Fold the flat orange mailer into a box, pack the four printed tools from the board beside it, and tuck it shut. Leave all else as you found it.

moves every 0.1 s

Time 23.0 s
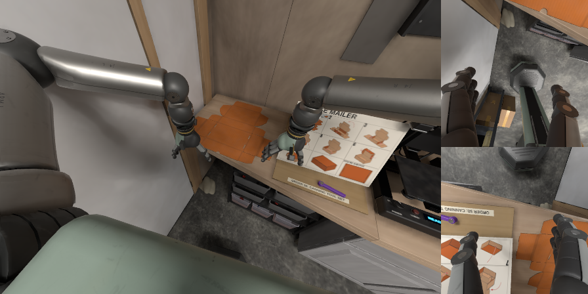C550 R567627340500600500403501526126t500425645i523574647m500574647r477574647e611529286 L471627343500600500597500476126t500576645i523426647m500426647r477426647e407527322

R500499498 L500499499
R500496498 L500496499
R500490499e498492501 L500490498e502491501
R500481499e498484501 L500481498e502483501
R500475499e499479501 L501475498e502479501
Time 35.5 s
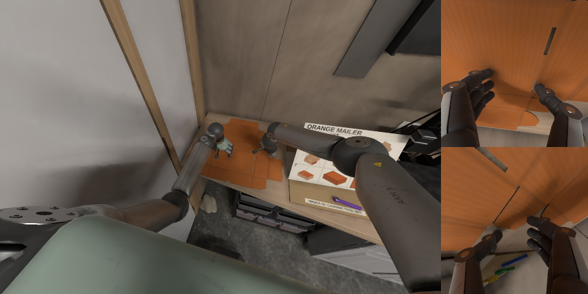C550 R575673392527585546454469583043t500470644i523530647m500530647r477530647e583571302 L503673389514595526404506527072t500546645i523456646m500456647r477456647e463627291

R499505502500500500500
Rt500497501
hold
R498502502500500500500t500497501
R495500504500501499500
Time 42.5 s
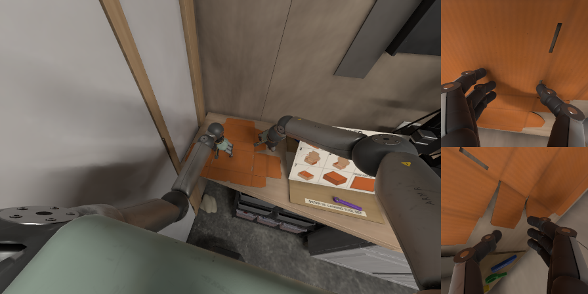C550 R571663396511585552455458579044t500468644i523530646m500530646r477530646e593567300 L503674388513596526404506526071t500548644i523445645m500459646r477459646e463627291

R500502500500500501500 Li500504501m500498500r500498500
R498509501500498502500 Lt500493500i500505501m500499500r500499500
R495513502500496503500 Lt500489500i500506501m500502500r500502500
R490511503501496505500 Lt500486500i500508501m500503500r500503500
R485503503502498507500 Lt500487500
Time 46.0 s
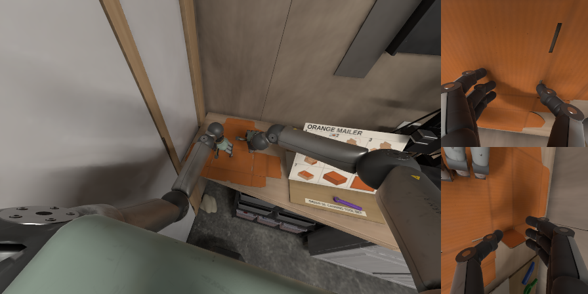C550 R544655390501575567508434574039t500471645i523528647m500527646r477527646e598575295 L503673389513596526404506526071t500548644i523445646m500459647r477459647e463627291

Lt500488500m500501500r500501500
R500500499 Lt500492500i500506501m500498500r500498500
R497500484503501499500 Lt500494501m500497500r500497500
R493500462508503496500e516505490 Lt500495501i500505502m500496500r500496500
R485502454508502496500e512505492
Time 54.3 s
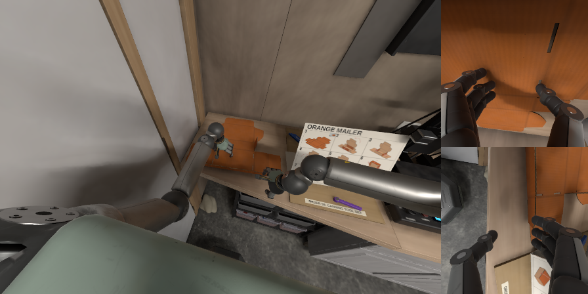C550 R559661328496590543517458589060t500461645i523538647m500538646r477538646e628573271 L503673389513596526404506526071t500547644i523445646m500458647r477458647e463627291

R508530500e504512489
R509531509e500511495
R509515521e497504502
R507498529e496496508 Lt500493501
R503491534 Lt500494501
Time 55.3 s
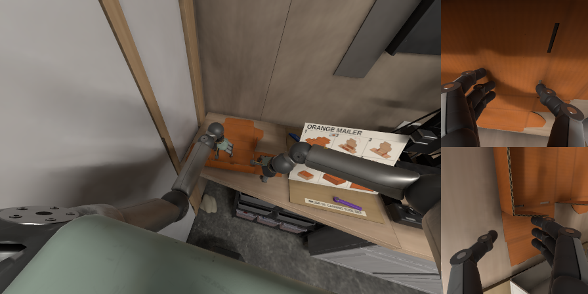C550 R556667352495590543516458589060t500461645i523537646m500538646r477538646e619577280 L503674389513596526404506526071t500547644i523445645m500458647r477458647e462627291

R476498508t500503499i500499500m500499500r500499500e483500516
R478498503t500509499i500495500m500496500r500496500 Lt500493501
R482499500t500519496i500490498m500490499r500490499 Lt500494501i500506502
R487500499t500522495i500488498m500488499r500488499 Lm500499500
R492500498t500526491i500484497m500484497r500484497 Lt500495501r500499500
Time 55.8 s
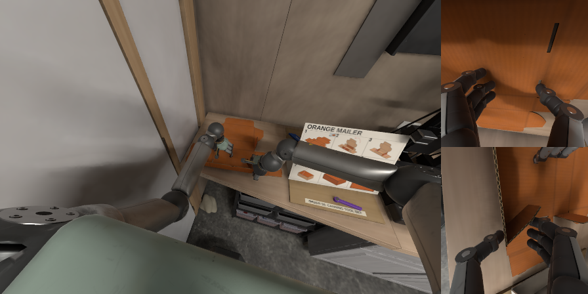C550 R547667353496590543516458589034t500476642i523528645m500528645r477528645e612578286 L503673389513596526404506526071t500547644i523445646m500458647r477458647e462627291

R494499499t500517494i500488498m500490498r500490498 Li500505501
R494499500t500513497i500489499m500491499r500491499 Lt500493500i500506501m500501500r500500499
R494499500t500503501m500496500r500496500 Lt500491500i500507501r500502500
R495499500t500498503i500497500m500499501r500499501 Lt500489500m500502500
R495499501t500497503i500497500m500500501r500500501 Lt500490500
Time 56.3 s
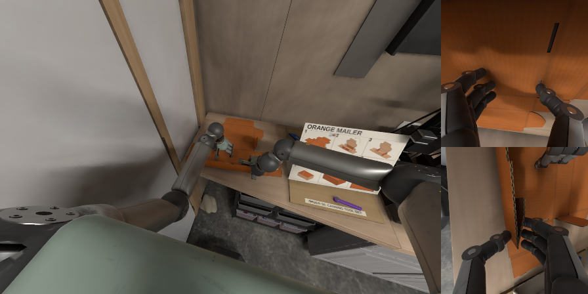C550 R544666353496590544516458589015t500485641i523517645m500518644r477518644e610578287 L503673389513596526404506526070t500547644i523444646m500459647r477459647e462627291

R496499501t500497503i500499501 Lt500492500i500507501
R496499501t500500501m500499501r500499501 Lt500494500i500506501m500499500r500499500
R496499500t500502500i500499500 Lt500495501i500505501m500498500r500498500
R496500500 Lt500496501
R496500499t500507497i500496498m500497499r500497499 Lm500498500r500498500
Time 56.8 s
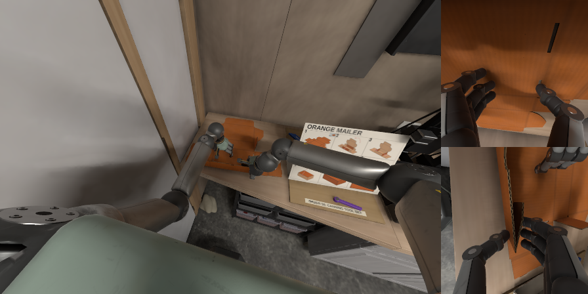C550 R542666352496590544516458589016t500483643i523517646m500517646r477517646e609578288 L503673389513596526404506526072t500547644i523445645m500458647r477458647e462627291

R496499499t500508497m500497499r500497499 Lt500496501
Rt500509497i500494499m500495499r500495499 Lt500495501
R497499500t500511496i500493499m500494499r500494499 Lt500492501i500506502m500501500r500501500
R497498501t500512495i500492498m500494498r500494498 Lt500491501m500502500r500502500
R498497503t500513494i500492497m500494498r500494498 L499513496499501499500t500490500i500507502m500503500
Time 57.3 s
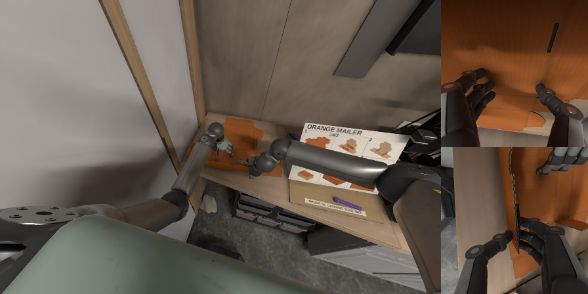C550 R541665352496590543516458589003t500490641i523513645m500511644r477510644e608579288 L503673389513596526404506526071t500547645i523445646m500458647r477459647e462627291

Rt500514493i500490496m500494498r500495498 L496504496499497499500m500502500
Rt500516491i500488495m500494497r500495498 L492496495499493499500t500491500i500507501
Rt500517490i500487494m500492497r500495498 L494494496500494499500t500493500
Rt500519490i500484494m500489496r500492497 Lt500495500i500503500m500499500r500499500
R496498495501502500500 Lt500497500m500498500
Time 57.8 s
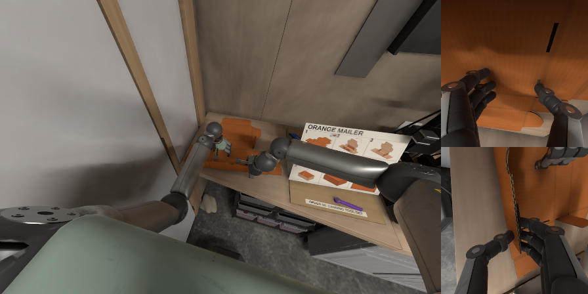C550 R541665351496590543517458589001t500492641i523513645m500510644r477507643e608578287 L501672386512596526402507519068t500545645i523451647m500459647r477459647e462628288

R494499495500504500500 L501498497t500501500i500505500m500496500r500497500
R493501495500505500500m500489496r500492497 Lt500501500i500506500r500497500
R493501496500505500500r500491497 Li500505500
R495500497500503499500 Li500503500
Lt500496500
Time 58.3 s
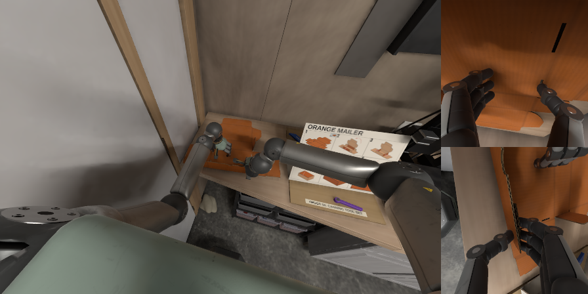C550 R539665350499590544524458588001t500491641i523511645m500510644r477508644e605579288 L501672386512596526402507519076t500550645i523456646m500456647r477456647e462628287

Rm500488495r500490495 Lt500495500
Lt500494500
Rt500518491i500487495m500489495
R499497496t500513495i500490497m500492497r500493497e500495502 Lt500493500
R498494495t500508497i500493498m500495498r500496498 Lt500492500
R500492497t500503498i500498499m500498499r500499499 Lt500495500
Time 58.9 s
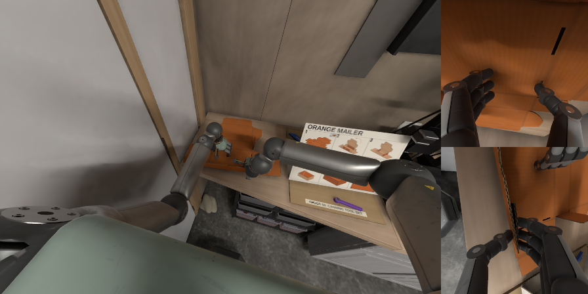C550 R538663349499590544523458587002t500490643i523511645m500509644r477508644e605578289 L501672386512596526402507519070t500544645i523456646m500456647r477456647e462628288

R500490500t500501499i500500499m500499500r500499500 Lt500501500
R501485501i500501500m500501500r500499500
R500480501m500499500r500499500
R498474504t500502499m500500499r500500499 L500501499500500501500i500500501
R498470509500499500500t500501499i500501500m500501500r500501500
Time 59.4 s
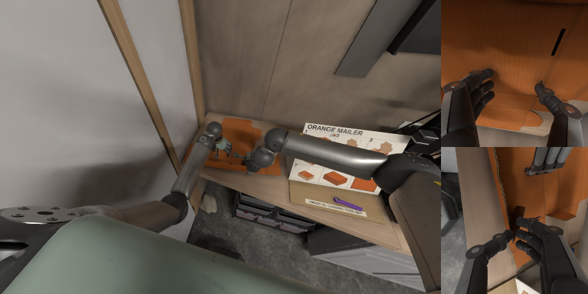C550 R538653351499590544523457587003t500489642i523512645m500510644r477508644e605574290 L501672386512596526402507519072t500545645i523456647m500456647r477456647e462628288

R501475522499493498500t500497499i500505500m500505500r500506500
R505485532499486495500t500496501i500503500m500504501r500506501e494483508
R503493526500483493500t500491502i500506501m500507502r500509502
R500499513501483492500t500488503i500508501m500510502r500511502
R497502506501483492500t500486502i500511501m500512501r500513502
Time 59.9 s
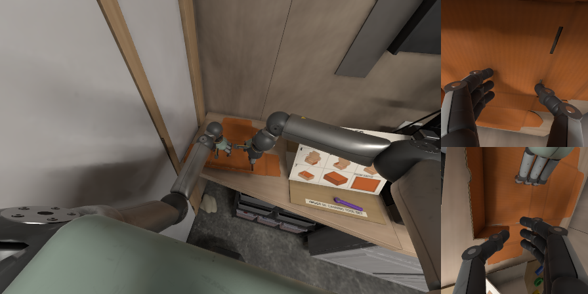C550 R539648362498590543494457590021t500480644i523520646m500519646r477519646e602566293 L501672386512596526402507519072t500545645i523456647m500456647r477456647e462628288

R496501505501484492500t500486501i500512500m500513500r500513501 L499499498
R496501505501484491500t500486500i500513500m500512500r500513500
R496502505501483491500t500487500i500513500m500512500r500512500 L500499500500501500500
R497502505501483492500t500490500m500509500r500509500 L501499502500505500500
R497501505502483492500 L502498504501508500500
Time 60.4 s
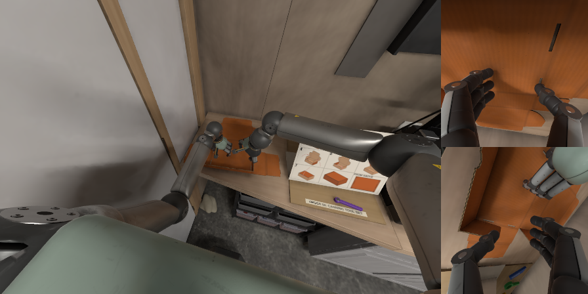C550 R537649366498590544460459582055t500463645i523536646m500536646r477536646e599564296 L501672387513596525403507524072t500545645i523456647m500456647r477456647e462628288

R497501505502484492500e492491505 L502491502504506498500
R496502505501484492500e492492505 L500483501506502496500
R496501505501483492500 L496485505505494496500
R497502505501483491500 L494492511504487496500
R497502506501484491500 L494496515503484496500
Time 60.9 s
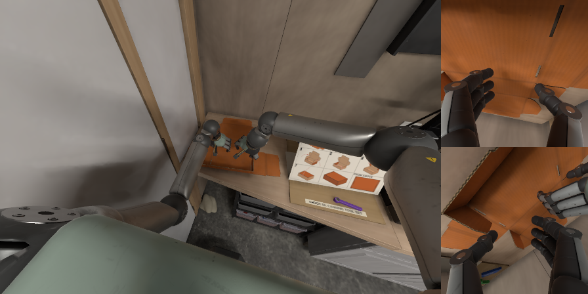C550 R535650370499589545430467563059t500461645i523538646m500537646r477537646e595561298 L500667392516592535402511516072t500545645i523456647m500456647r477456647e461629287

R496502506501483492500 L494496517503484496500
R497501506501483492500 L494495516503484496500
R497501505501484492500 L494495514503484496500
R497501504501484492500 L494495514503484497500
R497501504502483492500e492492504 L494495515503484497500
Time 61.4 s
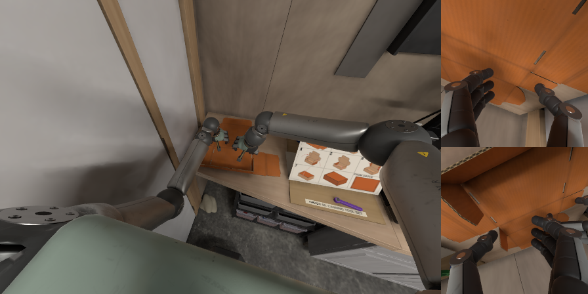C550 R533651373498589546410479537059t500461645i523538646m500537646r477537646e591558300 L497664401510589544403518486072t500545645i523456647m500456647r477456647e458627291

R496501505502483492500 L495495515503485496500e500494511
R497505505500485492500 L494496516503485496500e501490510
R498521504497491495500 L494494516504484496500e501489512
R499541500493498498500 L494497514503484496500
R500540500492501500500 L495495516503484496500
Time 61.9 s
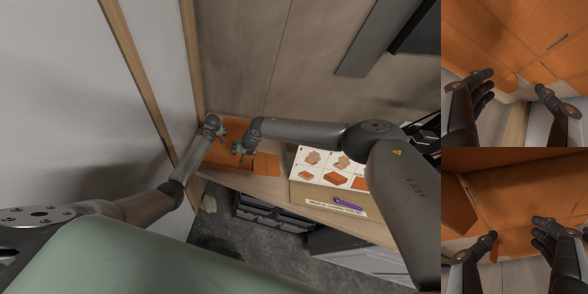C550 R532664376498592540403489521059t500461645i523538646m500537646r477537646e584560302 L493662410503586551413527459072t500545645i523456647m500456647r477456647e458624297

R501532499494501500500 L493496515503485497500t500498500i500501499m500502500r500502500
R501522499497501500500 L481498512502491498500t500495500i500505499m500505500r500505500
R500515498 L470503509t500491500i500508500m500509500r500509500
R500511497 L475514505t500489500i500510500m500511500r500511500
R499510498500500500500 L488522501t500495500i500505500m500505500r500505500
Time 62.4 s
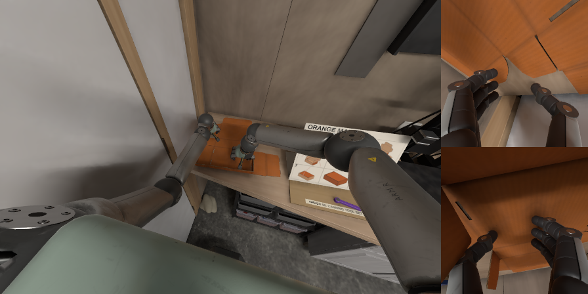C550 R533673376499593536403490523059t500461644i523538646m500537646r477537646e578568303 L483666416500585553419530450054t500537645i523464647m500465647r477465647e456622299

R500512498 L497516499t500495500i500505500m500505500r500505500
R500516498 L500506499i500502500m500502500r500502500
Lt500486497i500507499m500507499r500507499
R501516497t500501501 L501501501t500498500i500502500m500502500r500502500
Rt500501502i500500502 Lt500492498i500505499m500505499r500505499
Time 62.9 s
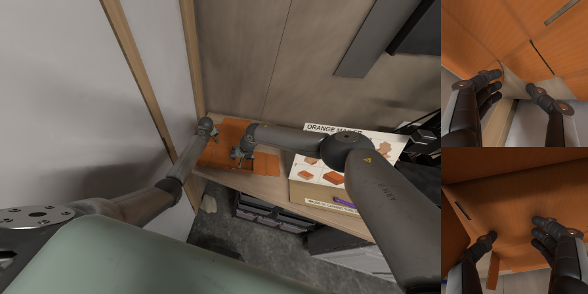C550 R533674377500593536403491523059t500460644i523538645m500537646r477537646e576569304 L482669417500585553419531451042t500529644i523469646m500470646r477470646e456622301

Lt500504501i500499500m500499500r500498500
R500516497
Ri500500502
Ri500500502 L501500502
L501501503
Ri500501502
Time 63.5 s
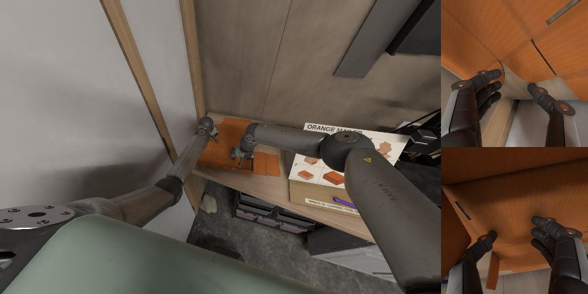C550 R533673378500593536403491523059t500460645i523537646m500537646r477537646e576569304 L483669418500585553418530451045t500532645i523469646m500470646r477469646e457622301

hold
Rt500501502i500501503
hold
L494503497500496500500
L484509492500490500500
L482512492500490500500
Rt500501501i500502501 L491511496500495501500
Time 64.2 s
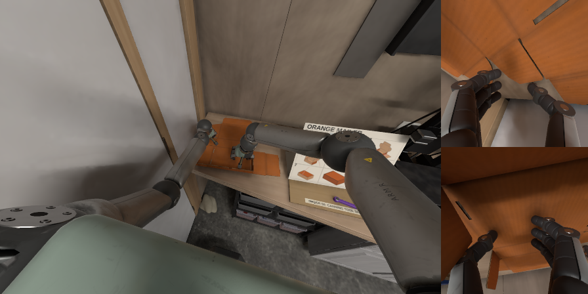C550 R532673378499593536403491523059t500460646i523537647m500537646r477537646e576569305 L478671416495585553423531444045t500532645i523469646m500470646r477469646e454624299

L498508500
L500508500
Lt500503501
Rt500501500 Lt500504501
Ri500502501 Lt500505501
L502505500
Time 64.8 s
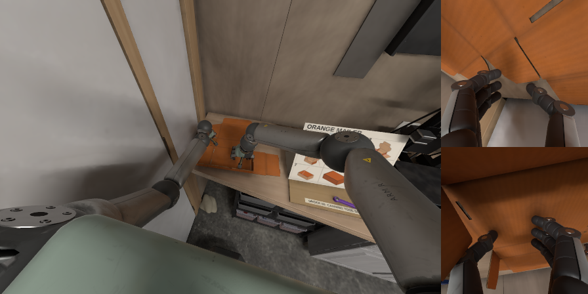C550 R533673378500593536403491523059t500461645i523538647m500537646r477537646e576569305 L477672416492584553424530442043t500530644i523469646m500470646r477469646e454624300

L504503499500500500500t500506502
L510502497500499500500t500506502
L517503496
L517503497499502497500t500504501
L511503497497506491500
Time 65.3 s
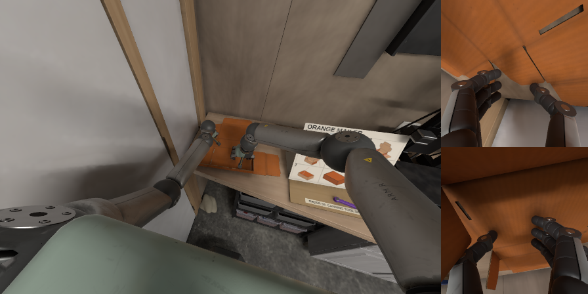C550 R533673378500593536403491523059t500460645i523537646m500537646r477537646e577569305 L481671415492584554425530441049t500536646i523469646m500470646r477469646e455623300

L507502495497508486500
Ri500503502 L505502494497508485500t500496499
Ri500504502 L505502494497508485500t500494499
L506502494496508484500t500493499
Rt500503501 L508501494497506487500t500492499
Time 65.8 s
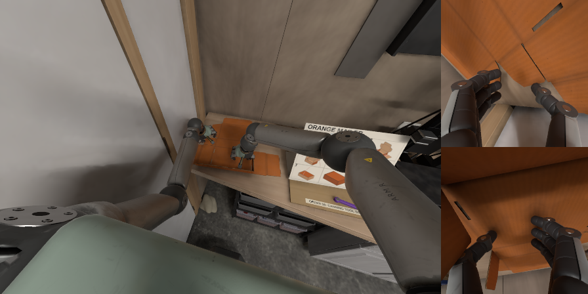C550 R533673377500593536403491523060t500459645i523536646m500537646r477537646e577569304 L480669414521585549425546452052t500539646i523469646m500470646r477469646e463625296

Ri500505502 L510501495498504491500t500490499
L511500496t500488499
Rt500504501 L511498497t500487498
Ri500506502 L513494498t500485498
L515490498499499499500t500483497
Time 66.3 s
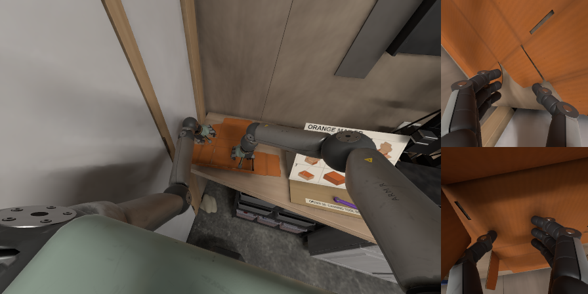C550 R533673377500593536403491523060t500460645i523537646m500537646r477537646e578569304 L480667413528584548426550455054t500541646i523469646m500470646r477469646e466624296

L520489497499502501500t500481497
Rt500504501 L523489496499506503500t500487498
L521487498500509506500t500501500
Ri500504502 L525488498501510510500t500506501
L528490497500510512500t500507501
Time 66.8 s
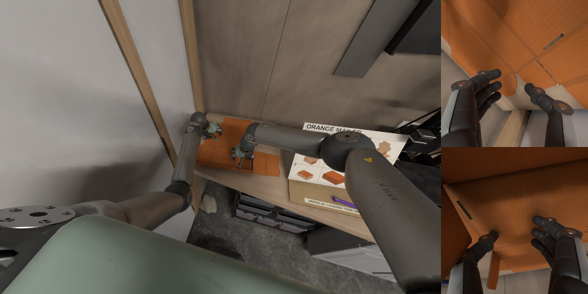C550 R533673378500593536403491523057t500462645i523539647m500537646r477537646e576569304 L491661411524586544417542464041t500528644i523469646m500470646r477469646e465623297

Rt500501501 L530494496500510513500
Ri500504502 L528498496500510511500t500503501
L525502496499511509500
L522507496497512506500
Rt500501500i500504501 L522513495497513503500
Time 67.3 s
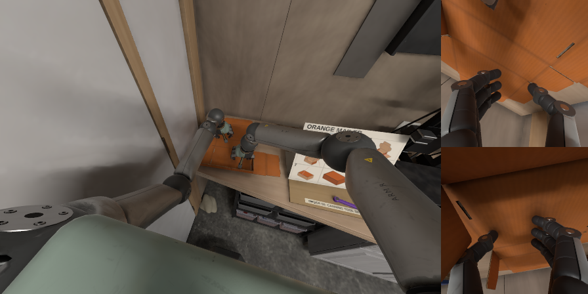C550 R533673378500593536403491523058t500461645i523538647m500537646r477537646e576569304 L504660409515590540405525479046t500533645i523469646m500470646r477469646e465619303

L520518496497514501500
L515520496497515500500
Rt500501501 L511519496497515498500
L506519497497515496500
Ri500504502 L503515498498515495500
